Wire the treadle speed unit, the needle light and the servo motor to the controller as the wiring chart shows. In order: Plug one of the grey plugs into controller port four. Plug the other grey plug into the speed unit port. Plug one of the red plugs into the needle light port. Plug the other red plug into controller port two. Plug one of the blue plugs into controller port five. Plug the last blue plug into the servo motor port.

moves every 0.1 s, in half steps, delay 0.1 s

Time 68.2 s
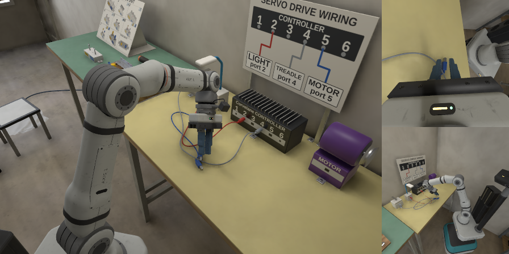C539 R508651407494579439424457452019e456571376

R496522496499518501500
R500512500500508500500
hold
hold
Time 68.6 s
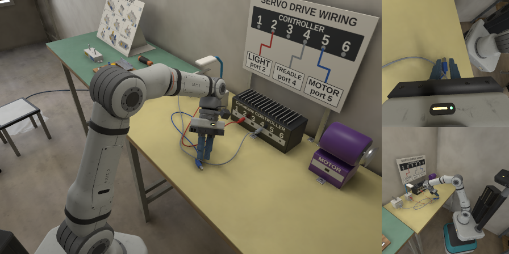C539 R507655406487578439419456461019e459573377

hold
R497504497508502491500
R496508496517504483500
R493510493523502477500
R493512496524502473500
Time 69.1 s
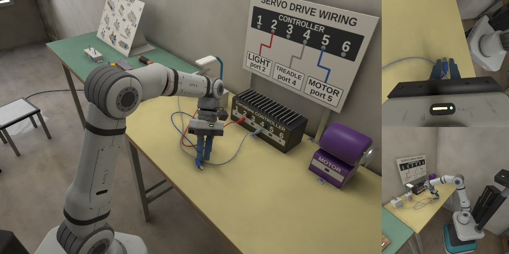C539 R507656406491582444416464460019e457571374

R493516496525502472500
R493520496524502473500
R496522499520500477500
R497522500514500480500
